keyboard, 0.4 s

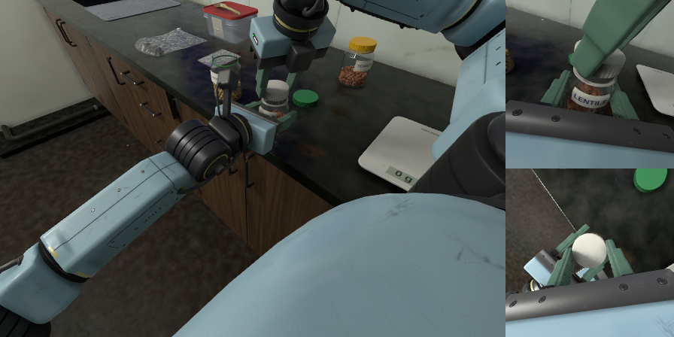R 42 221 405, -13 94 33, 93 0 37, 49. L 48 280 414, 60 20 77, 79 -1 -61, 59. Camera 363, 0 74 68, 100 0 0

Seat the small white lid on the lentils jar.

R> f5 w1 x10 L> x10
